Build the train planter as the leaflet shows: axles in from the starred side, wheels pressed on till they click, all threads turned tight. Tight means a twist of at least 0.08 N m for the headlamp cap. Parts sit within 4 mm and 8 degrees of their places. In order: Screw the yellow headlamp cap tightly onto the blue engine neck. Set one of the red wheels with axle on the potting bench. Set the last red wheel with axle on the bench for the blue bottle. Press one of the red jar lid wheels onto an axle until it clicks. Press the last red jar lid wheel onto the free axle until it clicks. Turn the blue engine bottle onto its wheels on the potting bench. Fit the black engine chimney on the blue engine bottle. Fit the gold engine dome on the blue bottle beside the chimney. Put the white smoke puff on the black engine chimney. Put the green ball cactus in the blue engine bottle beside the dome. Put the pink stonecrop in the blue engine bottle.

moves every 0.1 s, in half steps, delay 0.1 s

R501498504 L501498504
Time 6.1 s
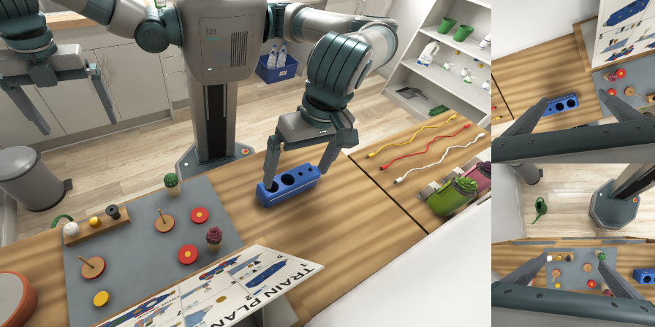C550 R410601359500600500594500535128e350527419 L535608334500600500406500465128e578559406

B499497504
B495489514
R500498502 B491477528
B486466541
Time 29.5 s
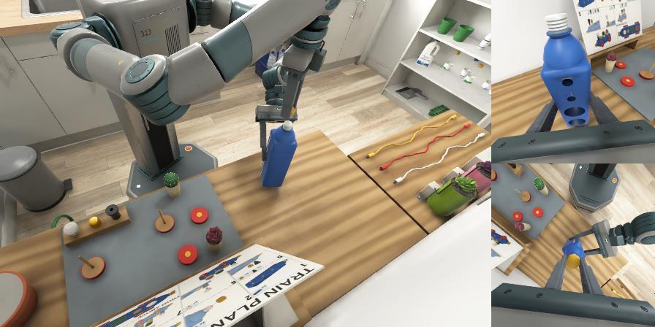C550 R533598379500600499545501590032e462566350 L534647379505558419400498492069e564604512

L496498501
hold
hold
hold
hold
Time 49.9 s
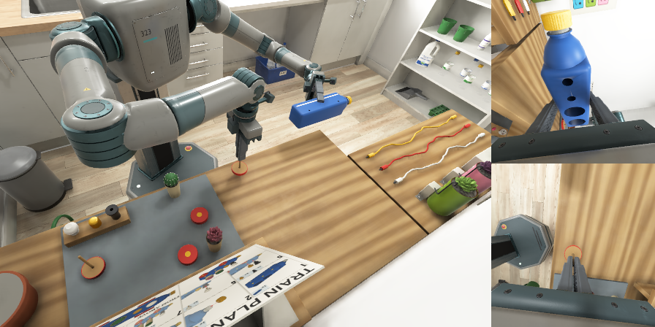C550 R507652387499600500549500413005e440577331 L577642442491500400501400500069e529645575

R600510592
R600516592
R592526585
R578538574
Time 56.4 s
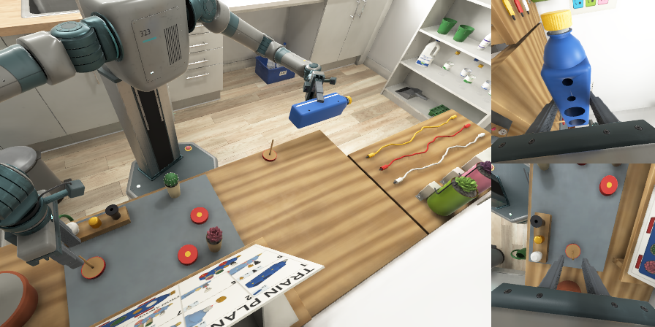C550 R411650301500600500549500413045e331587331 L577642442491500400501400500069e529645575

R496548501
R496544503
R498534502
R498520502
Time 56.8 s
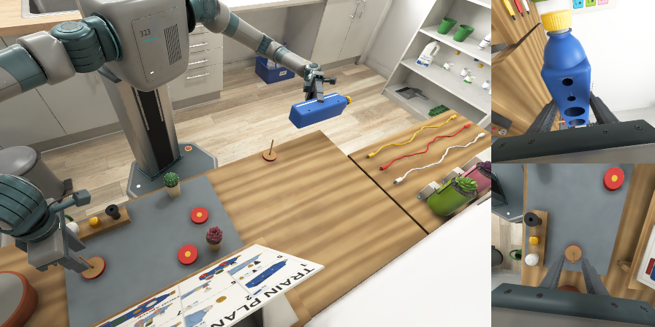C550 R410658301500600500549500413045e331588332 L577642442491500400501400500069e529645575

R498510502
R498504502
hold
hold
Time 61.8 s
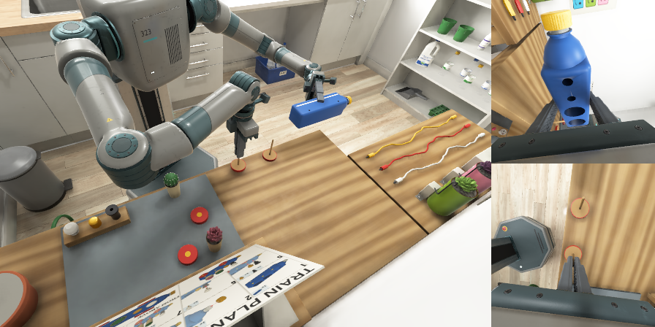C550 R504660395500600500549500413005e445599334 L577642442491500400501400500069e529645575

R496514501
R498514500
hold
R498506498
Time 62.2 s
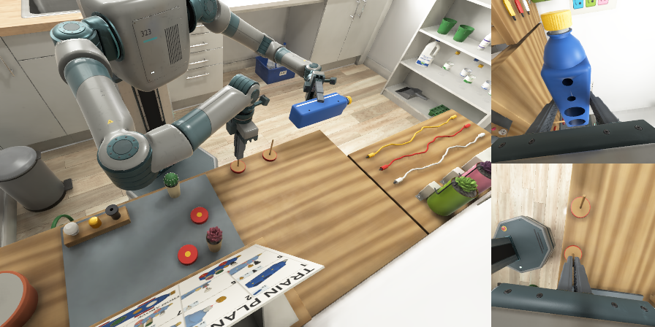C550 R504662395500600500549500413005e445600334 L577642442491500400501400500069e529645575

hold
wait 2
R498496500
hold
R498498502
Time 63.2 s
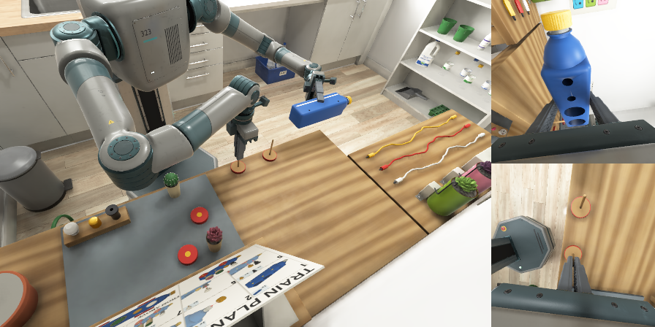C550 R504663395500600500549500413005e445601335 L577642442491500400501400500069e529645575

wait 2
R498500498500500498540
R498500500500500498540
R498498500500500498540
R498498500500500500527
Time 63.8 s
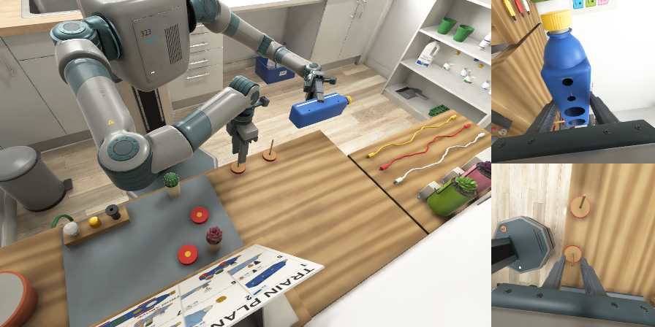C550 R504663395500600500549500413045e445601334 L577642442491500400501400500069e529645575

hold
hold
R496488501
R496472501
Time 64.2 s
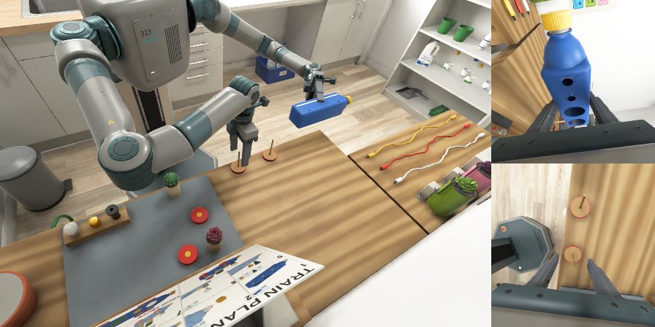C550 R504663395500600500549500413072e445601334 L577642442491500400501400500069e529645575

R496448499
R495430495
R483428475 L489496496
R468440443 L473496486
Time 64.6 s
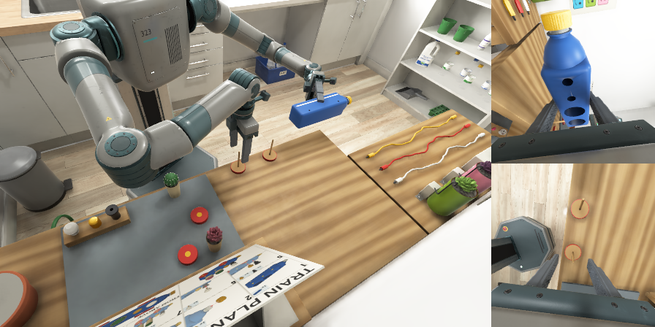C550 R504656395500600500549499413072e445597334 L577642442491500400501400500069e529645575

R450466413 L448496473
R439492397 L421496457
R436516391 L401498446
R436530391 L390498440
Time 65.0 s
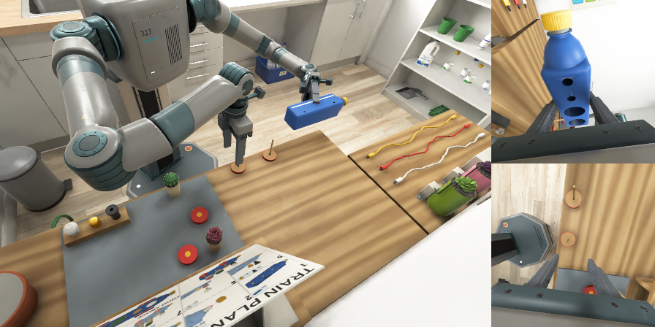C550 R497649383500600500549500413072e434593327 L571642438491500400501400500069e528646576

R438538391 L385498437500500500500
R438542393 L383496435
R439546395 L381496436
R439550397 L381496438
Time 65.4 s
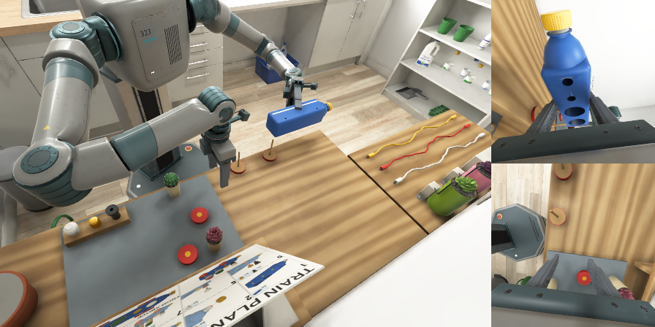C550 R487655364500600500549500413072e415596320 L552642428492500400501400500069e529646575

R445552406 L385490437498500498500
R453550419 L390486438
R465544441 L393500444500500500500
R477536463 L402510452
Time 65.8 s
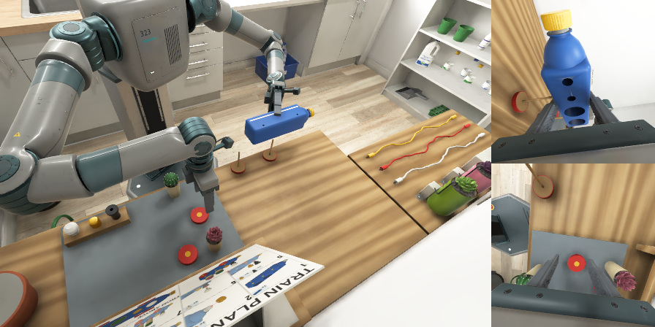C550 R478664348500600500549500413072e398600318 L532641416492498400500400502069e539638568

R489524482 L418516462
R493516493 L445512475
R496508499 L467506486
L481504493
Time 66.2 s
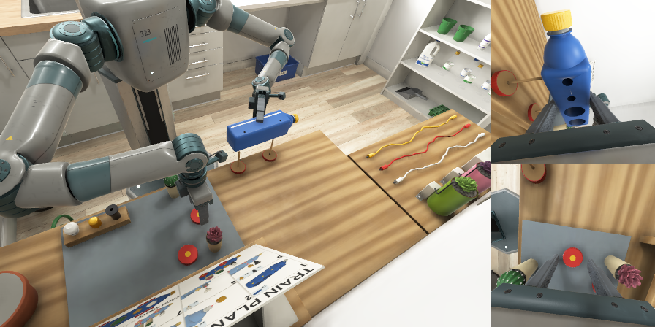C550 R475669343500600500549500413072e394602317 L518643409492499400501400501069e549630556

L489502498
hold
L498500500
hold
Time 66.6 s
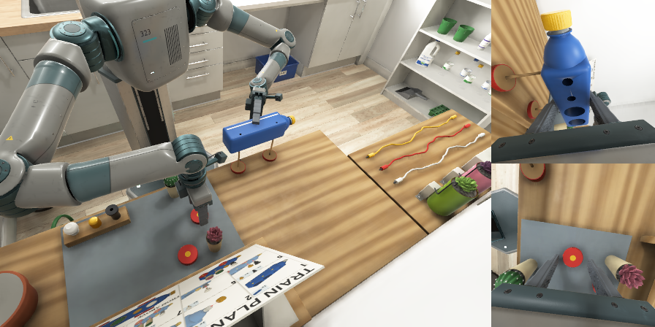C550 R475670343500600500549500413072e393602317 L516644408492499400501400500069e550631554

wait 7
R500498502
hold
hold
hold
R500514502 L500508502
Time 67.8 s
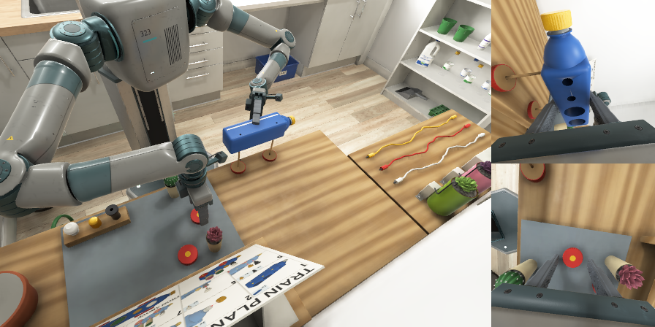C550 R475670343500600500549500413072e394602317 L516644408492499400501400500069e550631554

R500528502 L500518502502500500500e500504498
R498534502 L500522502e499504496
R498530502 L498520500e501502494
R498522500 L498512500e499502496
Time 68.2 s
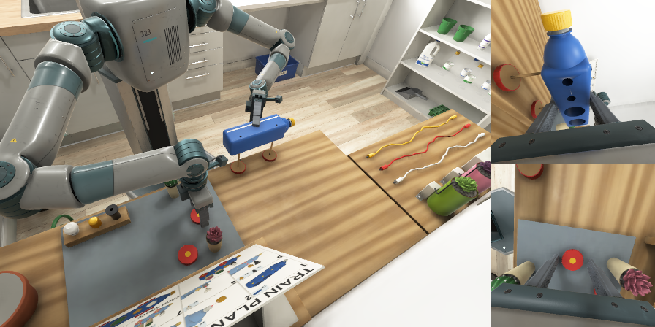C550 R475674343500600500549500413072e394604318 L516647408492500400501400500069e549632554

R498514502 Le499502496
hold
hold
hold
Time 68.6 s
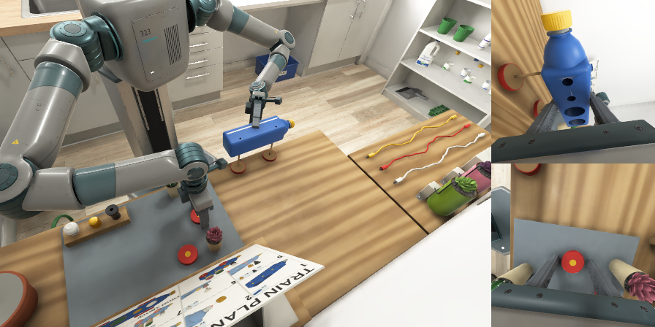C550 R475677343500600500549500413072e394605318 L516648408492500400501400500069e549632554

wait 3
L498498500
hold
hold
R500498500500500500460
R500498500500500500460
R498498500500500500460
R498498502500500500490
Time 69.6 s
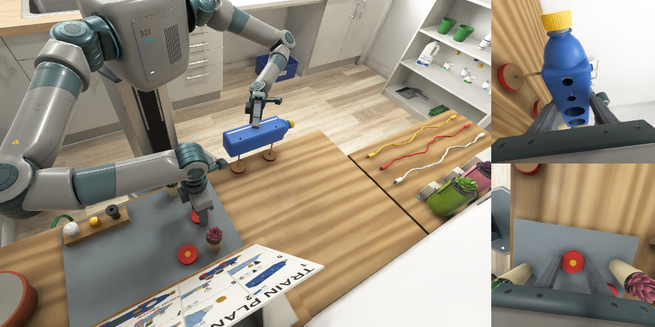C550 R475677343500600500549500413055e394605318 L516648408492500400501400500069e549632553

R498488502500500500490 L498504500
R500468502500500500490 L498516500
R506438509 L498530500
R514410520 L498542502
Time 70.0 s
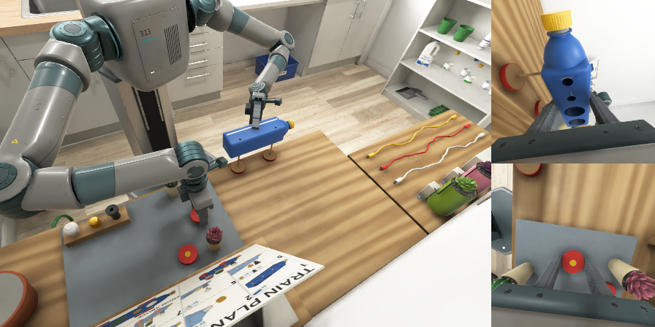C550 R475674343500600500549500413055e394605318 L516650407492500400501400500069e549633553

R529396539 L498546502
R545398561500500500500 L498548502
R563414580 L500548502
R574434595 L500548502
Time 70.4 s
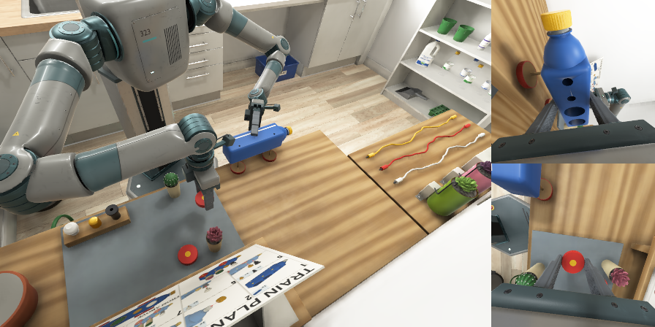C550 R481658350501600500549500413055e400599318 L516658407492500400501400500069e545639555

R581452601 L500544502
R584466605 L498538502
R584478609 L498528502
R585486611 L498518500
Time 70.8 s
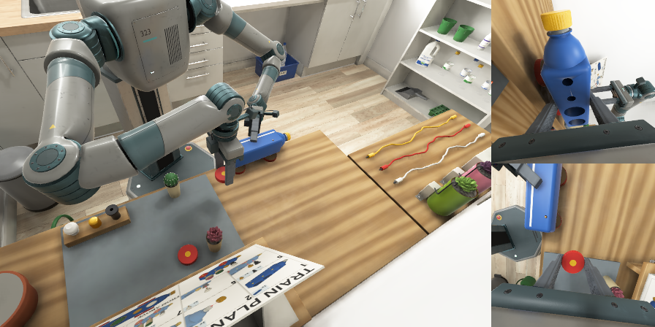C550 R495650367500600500549500413055e421595322 L516666408492500400501400500069e540646556

R585488611 L498508500
R585490611
R585492611
R585496611
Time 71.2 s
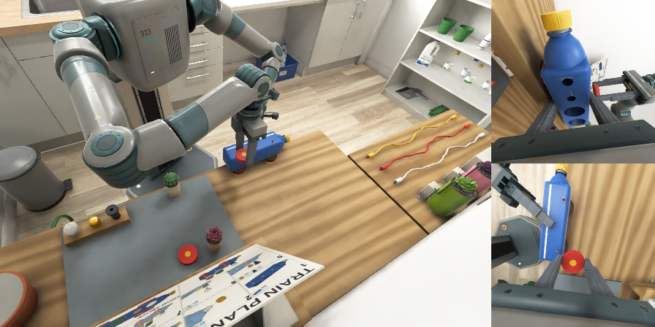C550 R510648386500600500549500413055e442594332 L516668408492500400501400500069e539648556

R581502603
R573508593
R558514573
R537518550
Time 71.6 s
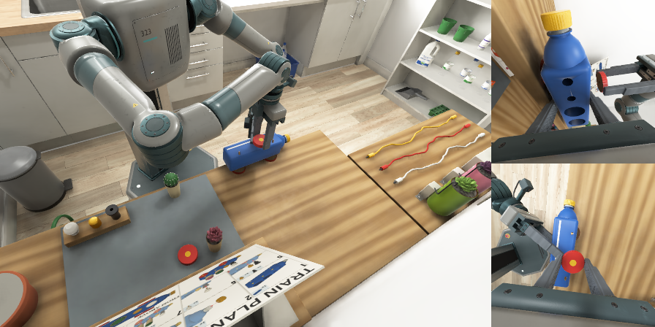C550 R524649403499600500549500413055e460594346 L517668408492500400501400500069e539648556

R519518529
R509514515
R503508506
hold
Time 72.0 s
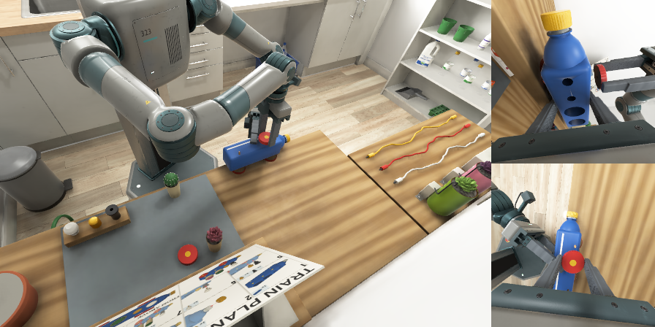C550 R528652408500600500549500413055e465596351 L516668408492500400501400500069e539648556

hold
R496500499
hold
hold
R509498506
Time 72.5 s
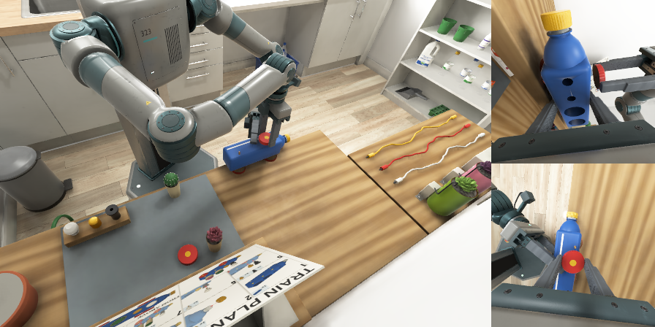C550 R528653408500600500549500413055e466596352 L516668408492500400501400500069e539648556

R522500512
R534504518
R536510520
R525514516
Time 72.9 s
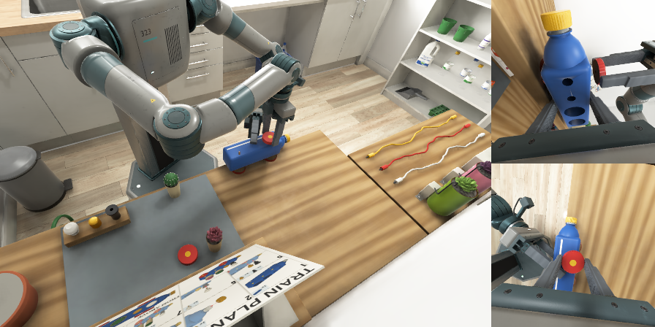C550 R532653411500600500549500413055e468596354 L516668408492500400501400500069e539648556

R512516508
R502512502
R500508500
hold
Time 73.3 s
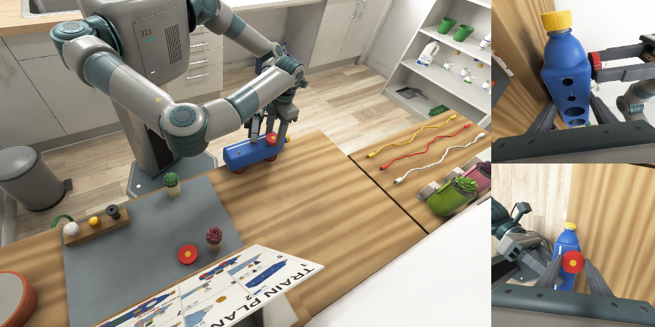C550 R535656412500600500549500413055e470597357 L516668408492500400501400500069e539648556

R498500500
hold
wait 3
R495498497
hold
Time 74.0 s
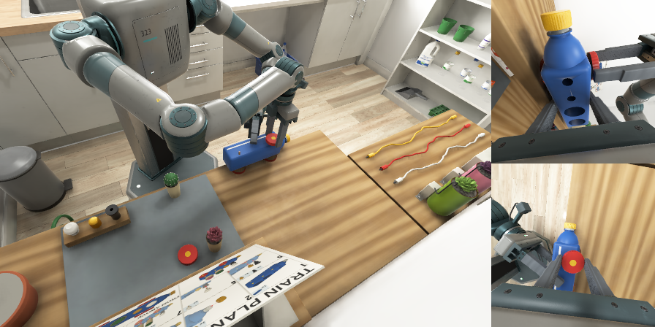C550 R535656412500600500549500413055e470598357 L516668408492500400501400500069e539648556

hold
hold
hold
R496506501
R496512501
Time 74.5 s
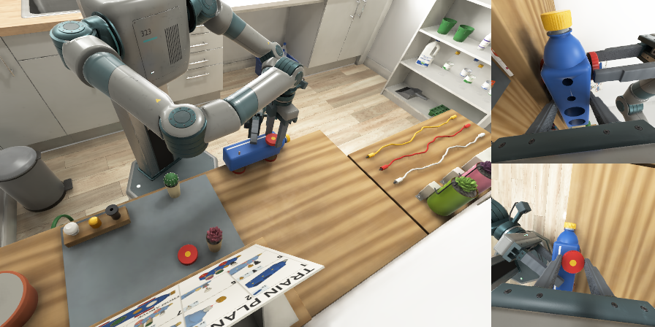C550 R535656412500600500549500413055e470598357 L516668408492500400501400500069e539648556

R496518501
R498518498
R498518498
R498520498
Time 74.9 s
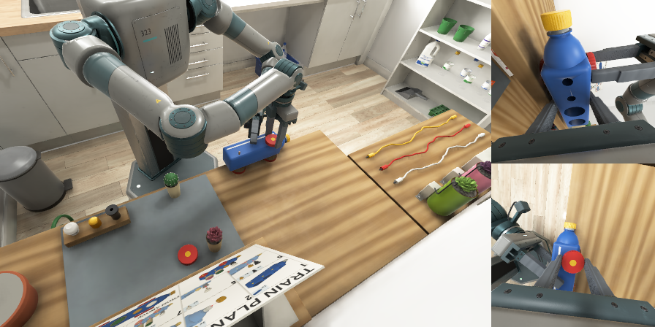C550 R534658412501600500549500413055e470599357 L516667408492500400501400500069e539648556

hold
hold
R496510499
R496502499
R496498499
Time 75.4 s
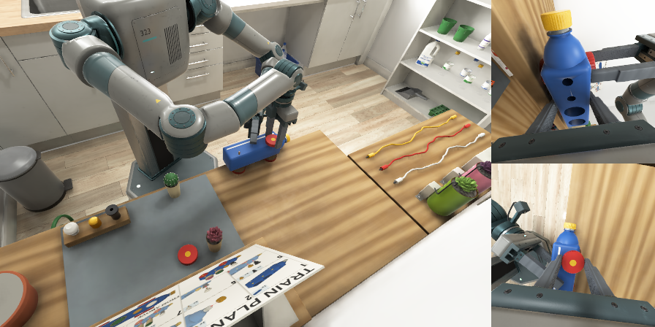C550 R535658412501600500549500413055e470599357 L516667408492500400501400500069e539648556

R496496499
hold
hold
R496496499500500500517
hold
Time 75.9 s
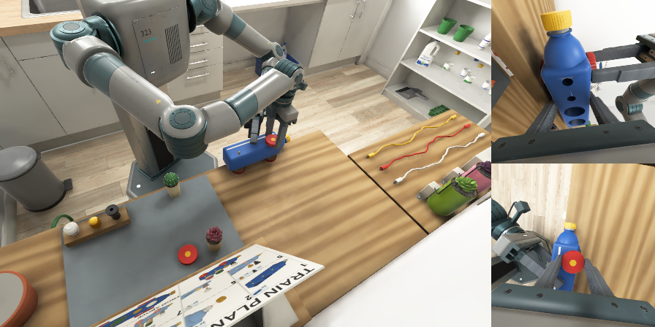C550 R535658412501600500549500413055e470599357 L516668408492500400501400499069e539648556

hold
R498498500
R498488500
R498468498500502500500
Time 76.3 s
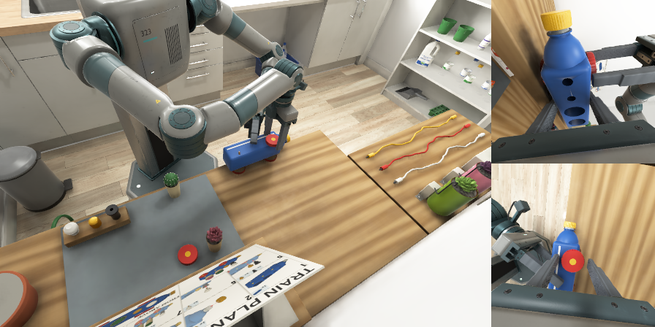C550 R534658412500600500549500413072e470598357 L517668408492500400501400500069e539648556

R487450482500508500500
R465444451500518500500
R445454418500524500500
R431468394500528500500
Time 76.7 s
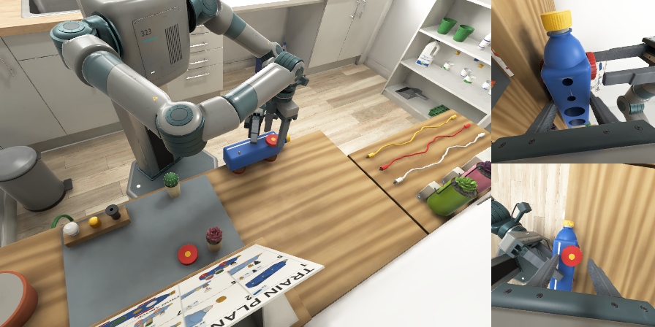C550 R533651409500600500545500411072e468595354 L517668408492500400501400500069e539648556

R425476383500528500500
R422482382500528502500
R421484384500526502500
R423484384500526502500
